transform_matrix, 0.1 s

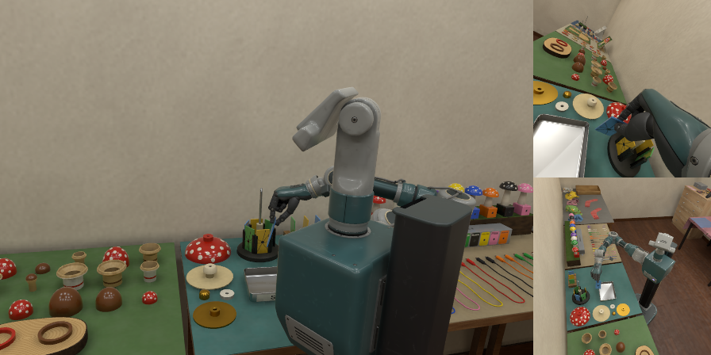R 455 -250 182, 25 26 -93, 76 54 36, 0, tips 15 40 125, 16 54 126, 6 44 69, -10 41 61, -21 40 55. Base. Camera -314 581 653, 67 -68 -29, -70 -71 5
matrix: -0.597 0.761 0.255 0.455 0.800 0.542 0.258 -0.250 0.059 0.358 -0.932 0.182; gripper: 0.000; thumb: 0.015 0.040 0.125; index: 0.016 0.054 0.126; middle: 0.006 0.044 0.069; ring: -0.010 0.041 0.061; little: -0.021 0.040 0.055
base: 0.000 0.000 0.000

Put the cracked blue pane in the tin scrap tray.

matrix: -0.676 0.676 0.293 0.421 0.734 0.582 0.349 -0.217 0.066 0.451 -0.890 0.155; thumb: 0.016 0.047 0.123; index: 0.017 0.048 0.124; ring: -0.010 0.041 0.060; little: -0.020 0.040 0.056
